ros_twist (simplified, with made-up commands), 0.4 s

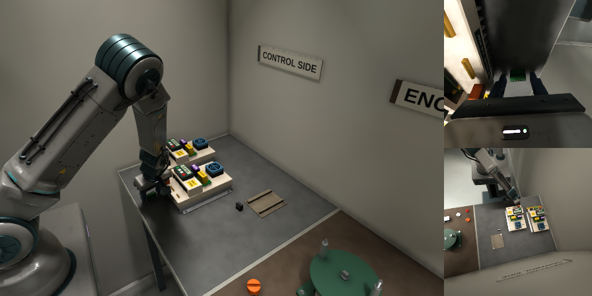R 385 260 21, -9 37 -93, -97 -23 0, 50. Camera 246 -512 670, 42 74 -53, 86 -50 -2

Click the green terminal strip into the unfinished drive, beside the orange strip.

twist: {linear: {x: 0.000, y: 0.001, z: -0.007}, angular: {x: 0.00, y: 0.00, z: 0.00}}
gripper: {position: 0.050}
